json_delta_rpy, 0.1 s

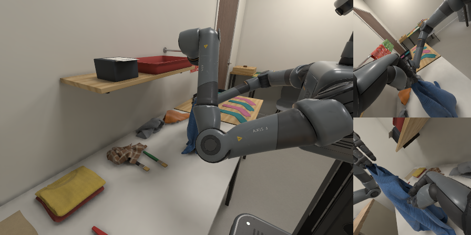R 520 -65 995, -64 74 -23, 76 65 -1, 0, tips 16 38 124, 24 51 125, 6 49 125, -13 47 121. L 492 1 1150, 0 -21 -98, -3 98 -21, 0, tips 12 -47 121, 23 -43 122, 6 -56 129, -13 -47 121. Base. Camera 232 672 1317, 47 -77 -43, -85 -53 2

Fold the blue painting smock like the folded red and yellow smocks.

{"right": {"position": {"x": -0.2, "y": -8.2, "z": 4.9}, "rotation": {"roll": -1.2, "pitch": -1.2, "yaw": -2.4}}}
